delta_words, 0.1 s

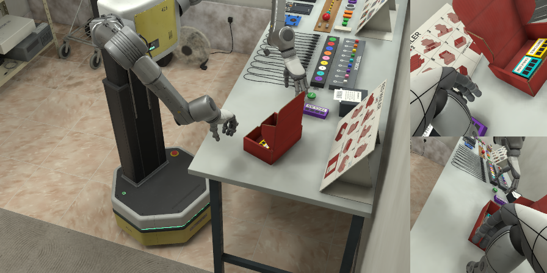R 6 1263 1416, 0 100 0, 67 0 75, 32, tips 15 27 134, 24 74 136, 6 75 135, -11 75 131. L 314 1298 1719, 0 100 0, -47 0 88, 78, tips 11 -4 134, 25 -98 135, 7 -98 135, -11 -99 132. Base. Camera 2240, -3 67 74, 100 4 0

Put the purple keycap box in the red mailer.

R right 0 open 1t500500500i500500500 L right 18 down 1 near 3 cw 9 open 1t500500500i500500500m500500500r500500500 B500500500
